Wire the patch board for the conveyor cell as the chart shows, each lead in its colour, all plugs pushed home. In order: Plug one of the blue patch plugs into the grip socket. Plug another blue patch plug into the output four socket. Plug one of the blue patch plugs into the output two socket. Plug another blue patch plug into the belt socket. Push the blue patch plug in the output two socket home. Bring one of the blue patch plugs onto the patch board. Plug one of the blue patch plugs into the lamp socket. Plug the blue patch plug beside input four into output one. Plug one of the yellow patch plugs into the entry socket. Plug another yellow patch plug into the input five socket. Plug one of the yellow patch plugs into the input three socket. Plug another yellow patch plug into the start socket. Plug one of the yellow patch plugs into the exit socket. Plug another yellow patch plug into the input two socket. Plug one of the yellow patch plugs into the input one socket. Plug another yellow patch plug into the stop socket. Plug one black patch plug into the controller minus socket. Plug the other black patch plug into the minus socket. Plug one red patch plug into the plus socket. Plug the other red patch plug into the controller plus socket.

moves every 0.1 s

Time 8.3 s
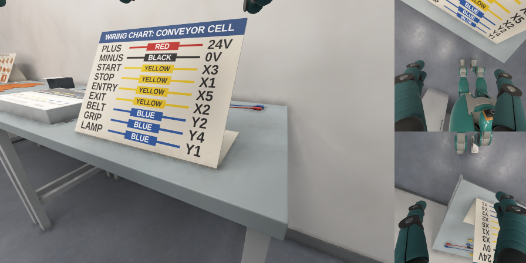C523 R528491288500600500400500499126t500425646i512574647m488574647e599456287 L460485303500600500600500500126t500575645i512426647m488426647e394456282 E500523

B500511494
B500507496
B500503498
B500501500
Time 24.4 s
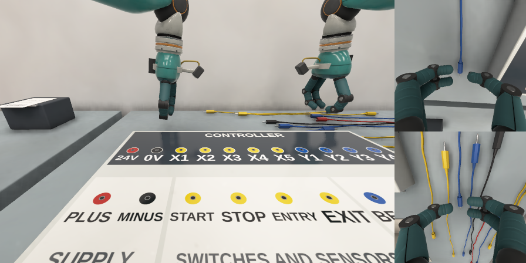C523 R583537358516599501491500600023t500479630i512519631m488519631e599468288 L478537350484599498508499400023t500521630i512481631m488480631e434468299 E500523

R500526498501500495500 L506526500501500505500
R500514499 L501514500500500502500
L500504500
R500500500500500500500
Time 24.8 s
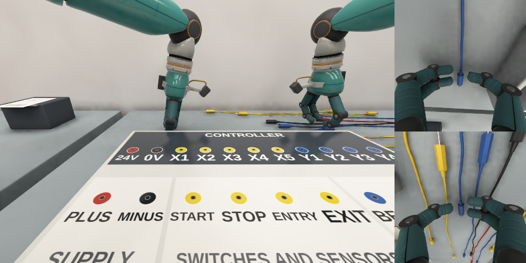C523 R583544357521598502491500600023t500479630i512519631m488519631e598471289 L479544350479598498509500400023t500521630i512481631m488480631e440472299 E500523

R500500500
hold
L498501500
L496502499499501500500
L495502499498501500500
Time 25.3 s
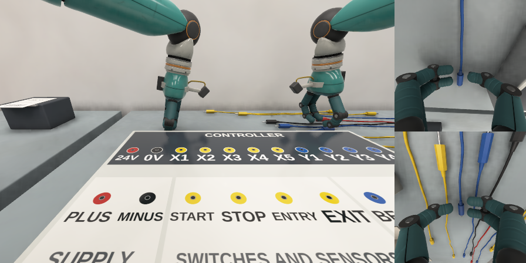C523 R583544357521598502491500600023t500479630i512519631m488519631e598471289 L478545350479598497508499400023t500521630i512481631m488480631e439472299 E500523

L495502500
L494502500499501500500
L495503500499501500500
L496503499
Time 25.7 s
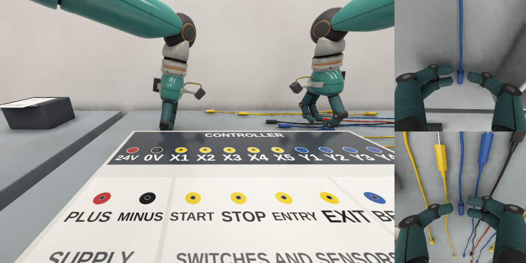C523 R583544357521598502491500600023t500479630i512519631m488519631e598471289 L476546350479598496507497400023t500521630i512481631m488480631e438473299 E500523

L496504499
L496504500
L496504499
L496504499
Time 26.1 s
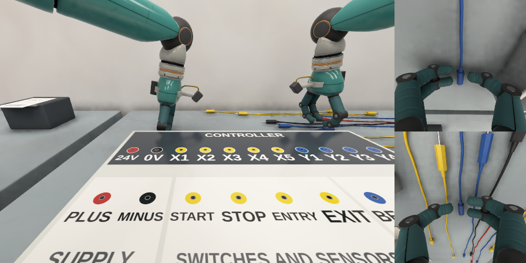C523 R583544357521598502491500600023t500479630i512519631m488519631e598471289 L474547349479598496507497400023t500521630i512481631m488480631e436474299 E500523

L496504500
L495504500
L495505499
L501499500
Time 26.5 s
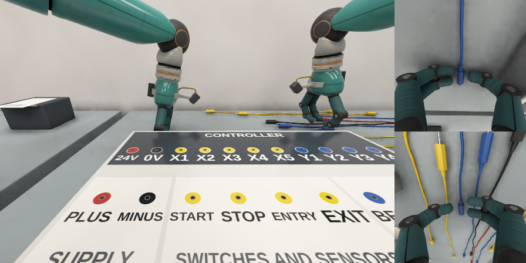C523 R583544357521598502491500600023t500479630i512519631m488519631e598471289 L473548350480598496507497400022t500521630i512482629m488480631e434474298 E500523

L503499500i500498503
Li500498502
hold
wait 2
R501501500
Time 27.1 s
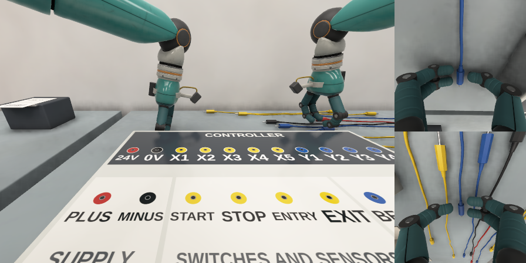C523 R583544357521598502491500600023t500479630i512519631m488519631e598471289 L473548350480598496507497400023t500521630i512481630m488480631e436474299 E500523

R501503500 Li500498502
R502505500
R503505501 Li500497502
R504504501
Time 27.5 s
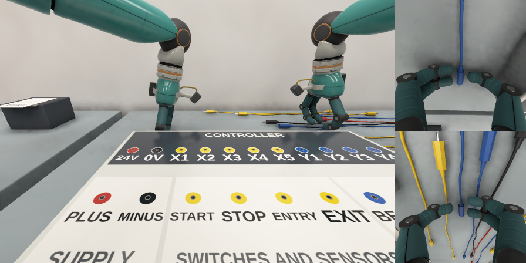C523 R584546357521598502491500600023t500479630i512519631m488519631e598472289 L473548350480598496507497400023t500521630i512481630m488480631e435474299 E500523

R504503500
R504503500
R504504500
R505504501
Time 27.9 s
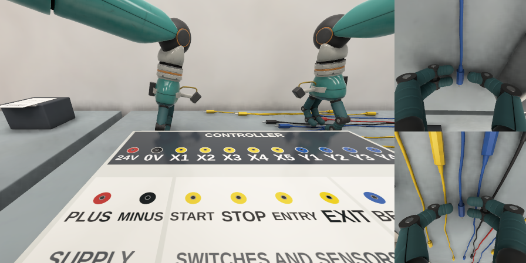C523 R586547357521598502491500600023t500479630i512519631m488519631e599472288 L473548349480598496507497400023t500521630i512481630m488480631e435474299 E500523

R505504501
R504504500 Li500497502
R504504500
R504504500
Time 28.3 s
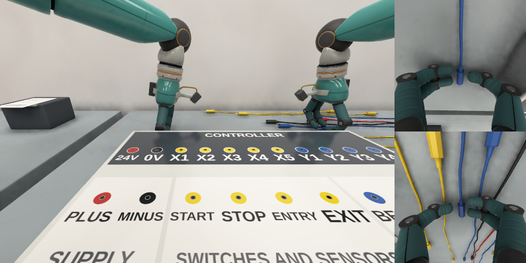C523 R588549357521598502491500600023t500479630i512519631m488519631e599473288 L473548349480598496507497400023t500521630i512481630m488480631e435474299 E500523

R504504501 Li500496502
R504504501
R504504500
R500500500 L500500500
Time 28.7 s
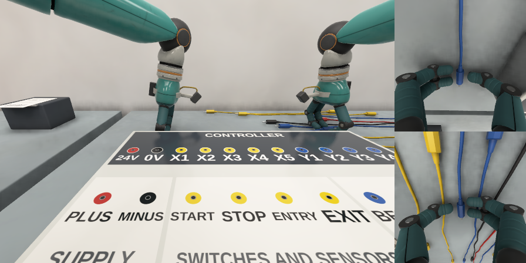C523 R589550358520598502491499600022t500479630i512518629m488519631e599474288 L474548349480598496507497400023t500521630i512480631m488480631e436474299 E500523

Ri500502502
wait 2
Ri500502502 Li500498501
L500501501
R499501500t500505500i500496501m500495500 Lt500495500i500505500m500505500
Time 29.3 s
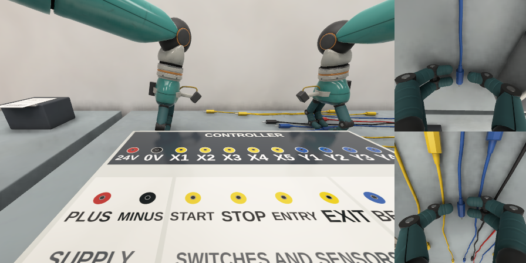C523 R589550358521598502491500600022t500479630i512519630m488519631e599474288 L474548349480598496507497400024t500521630i512479631m488480631e436474299 E500523

R497500500500501500500 L502501501
R496500500t500505500i500495500m500495500 L503501501i500506500m500505500
R497500500t500504500i500495500m500495500 Lt500497500i500505500m500505500
Ri500495500m500495500 L501500500t500497500i500505500m500505500
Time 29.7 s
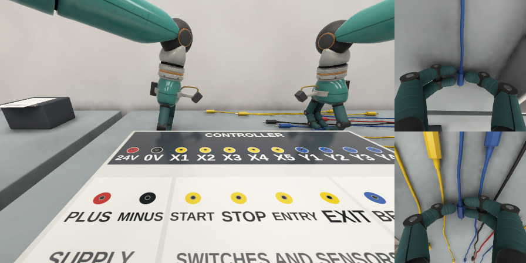C523 R588550358521598502492500600012t500485630i512514631m488514631e599474288 L474548350479598496507497400013t500516630i512485631m488486631e437474299 E500523

Rt500503500i500495500m500495500 Li500505500m500505500
Rt500499500i500495500m500500499 Lt500497500i500505500m500505500
Ri500495500 Lt500501500i500505500m500500499
Rt500505496i500496497m500495497 Lt500499499i500501499m500501499
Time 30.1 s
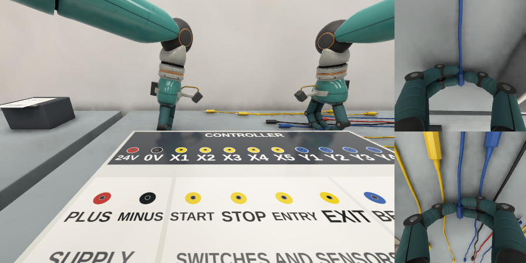C523 R588550358521598502492500600009t500485630i512509631m488512630e599474288 L474548350479598496507497400008t500514630i512490631m488489631e437474299 E500523

Rt500514492i500492494m500489495 Lt500492494i500506496m500507496
Rt500519487i500487491m500484492 Lt500484490i500511493m500513493
Rt500519487i500487491m500484491 Lt500486491i500510493m500512493
R500498500i500486491m500483490 L500498500i500510494
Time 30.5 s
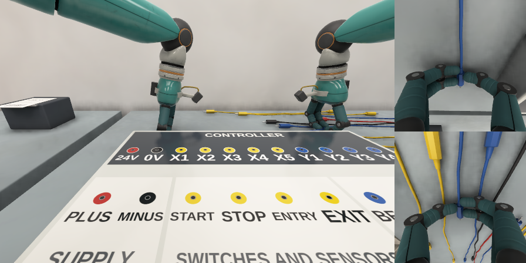C523 R588550358521598502492500600005t500487630i512507630m488511630e599474288 L474548350479598496507497400006t500513629i512492630m488489631e437474299 E500523

R498493500t500519486 L502493501t500486491i500510494m500513493
R496485500m500482490 L503487501
R492478500 L506482500
R487473499499501500500 L509477501
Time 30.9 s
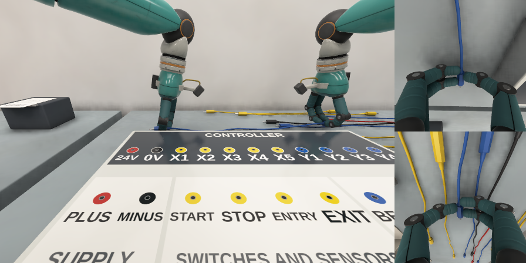C523 R586544358521598502492499600005t500487630i512507630m488511631e599471288 L476543350479598496507497400006t500513630i512492630m488489631e437472299 E500523

R478467498499501502500 L513473503500499499500
R470466497500502505500 L513472504500498497500
R465468495500506509500 L508474508501496494500
R461472494499508514500e499489499 L500478512501493491500
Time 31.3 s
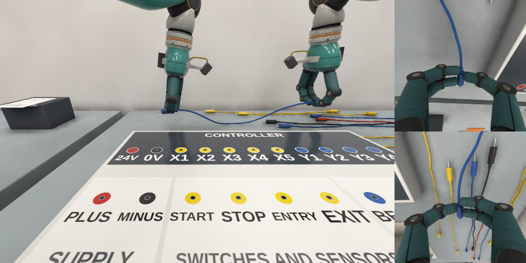C523 R573529356513599501497499600005t500487630i512507630m488511631e598465289 L481531352484599496510497401006t500513630i512492630m488489631e440467299 E500523

R458476493500509517500e502491498 L491482515502490488500
R457477492501510519500e506495496 L485485516504489486500
R458478491501511520500e508499496 L481487517505489484500
R458478492502511520500e510499494 L480487518505488483500
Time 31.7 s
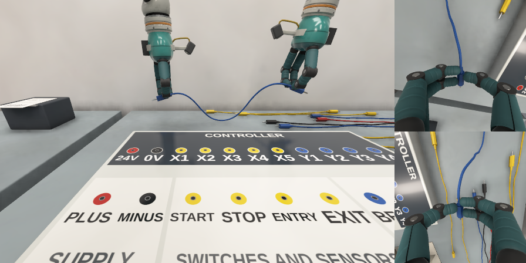C523 R554519353486599502513500599005t500487630i512507630m488511631e600462287 L476524359506600500525499403006t500513630i512492630m488489631e428465298 E500523

R458478492503510519500 L480489518505488484500e465500493
R458477492504510519500 L480488518507488484500e465499491
R458478491505511519500 L479488518507488484500
R457479491505511519500 L479489518508488485500
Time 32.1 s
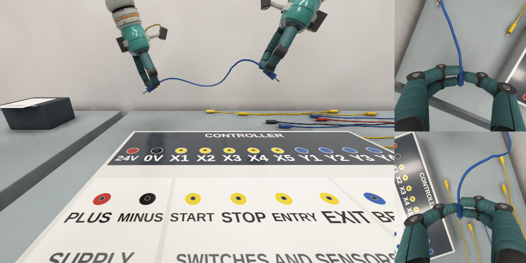C523 R534509349459590513529499596005t500487630i512507630m488511631e604462284 L467518367529595513542499409006t500513630i512492630m488489631e413466294 E500523

R457480491506510518500 L480490517509488485500
R457479492507510518500 L481488517509488485500
R458479492508511518500 L481489517509488486500
R460480491508510517500 L482490516510488487500
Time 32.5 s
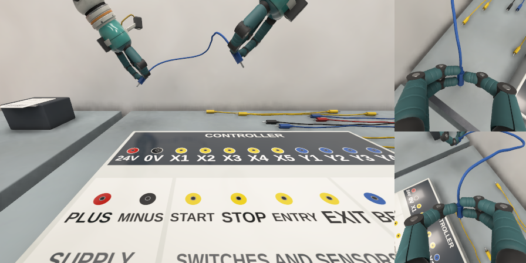C523 R514499346440574530544499590005t500487630i512507630m488511631e607463282 L459513375545583532558500419006t500513630i512492630m488489631e401469289 E500523

R464483492508509515500 L484491514509490489500
R472487494506507511500e498498502 L487493511507492492500
R485493497503503506500 L494497505504496496500
hold
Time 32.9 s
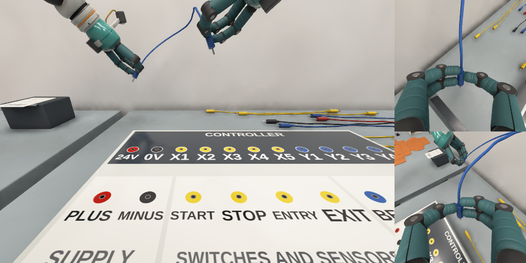C523 R502492343433561542553500585005t500487630i512507630m488511631e607463283 L454510380550574546567500426006t500513630i512492630m488489631e394471285 E500523

hold
L500500500
hold
R500500500
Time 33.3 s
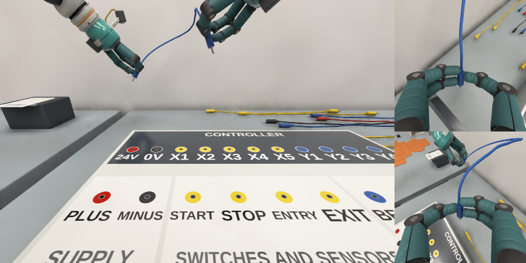C523 R502492343432560542553500585005t500487630i512507630m488511631e607463283 L454510380550573546567500426006t500513630i512492630m488489631e394471285 E500523

B498500497
B493501489
B485502476
B476503464
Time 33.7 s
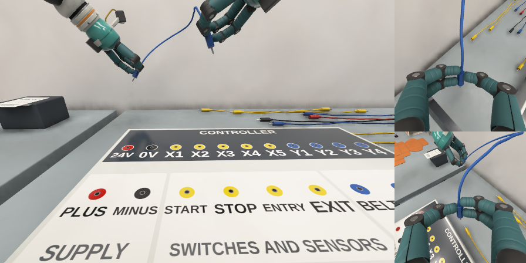C523 R502493343432561542553500585005t500487630i512507630m488511631e607463282 L454510380550573546567500426006t500513630i512492630m488489631e394471284 E500523

B469504453
B463506444
B459507436
B455507431
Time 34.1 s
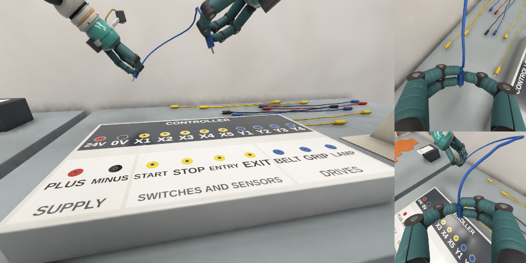C523 R502492343432560542553500585005t500487630i512507630m488511631e606463283 L454510380550573546567500426006t500513630i512492630m488489631e394471285 E500523

B453508427
B452508425
L499500500 B452508425
B454508428
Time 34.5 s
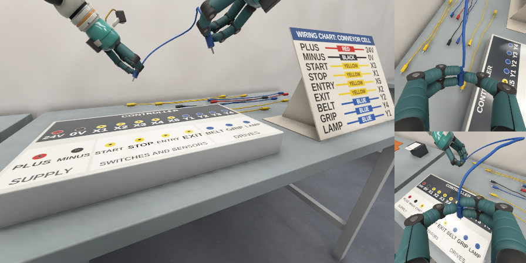C523 R502492343432560542553500585005t500487630i512507630m488511631e606463283 L454510380550573546567500426006t500513630i512492630m488489631e394471285 E500523

B457508433
B461506440
B467505449
B473504458
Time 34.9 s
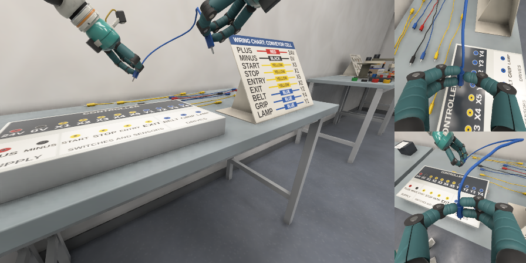C523 R502492343432560542553500585005t500487630i512507630m488511631e606463283 L454510380550573546567500426006t500513630i512492630m488489631e394471285 E500523

B480503469
B488501481
hold
hold
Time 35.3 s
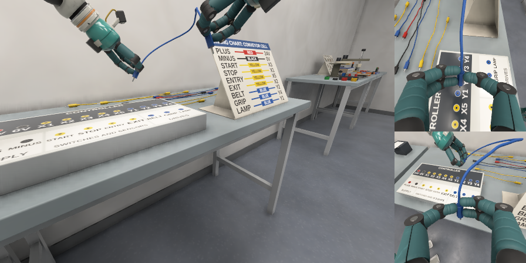C523 R502492343432560542553500585005t500487630i512507630m488511631e607463283 L454509380550573546567501426006t500513630i512492630m488489631e394471285 E500523

hold
hold
hold
hold
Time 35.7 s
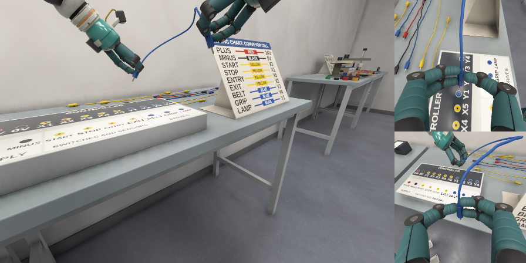C523 R502492343432560542553500585005t500487630i512507630m488511631e607463283 L454510380550573546567500426006t500513630i512492630m488489631e394471285 E500523

hold
hold
R500503500 L503502502504500496500
R501507500 L507504505508500492500
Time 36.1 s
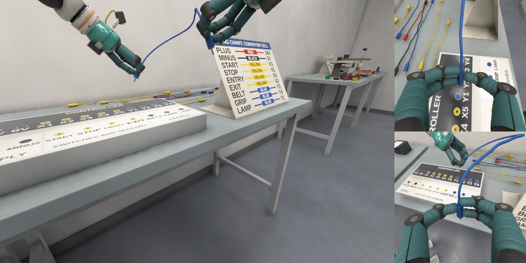C523 R502493343432560542553500585005t500487630i512507630m488511631e606463283 L455510381553569549567501426006t500513630i512492630m488489631e393472284 E500523

R501509500 L509507508510500488500t500485490i500510494m500514493
R501508500 L512508510512500486500
R501509499 L512509509513500486500t500484489i500511493m500515492
R502509499 L512508509514500486500
